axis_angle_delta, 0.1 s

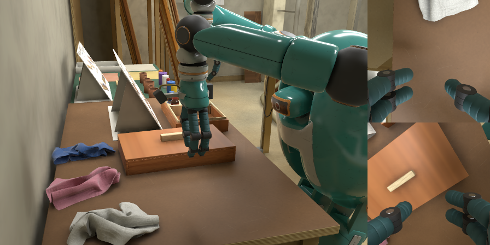R 381 -132 270, 0 -1 -100, -86 50 0, 37, tips 0 -27 146, 12 27 147, -12 27 147. L 510 201 192, 0 1 -100, 4 -100 -1, 35, tips 0 27 146, 12 -25 147, -12 -25 147. Base. Camera 716 874 502, -25 -90 -34, -96 27 0

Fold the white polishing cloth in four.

right position: 0.0 0.0 0.0; gripper: 3.7; thumb: 0.0 0.0 0.0; index: 0.0 0.0 0.0; middle: 0.0 0.0 0.0
left position: 2.9 -1.8 -1.8; rotation: -0.06 -0.14 -0.99 3.6; gripper: 3.5; thumb: 0.0 0.0 0.0; index: 0.0 0.0 0.0; middle: 0.0 0.0 0.0
base: 0.0 0.0 0.0
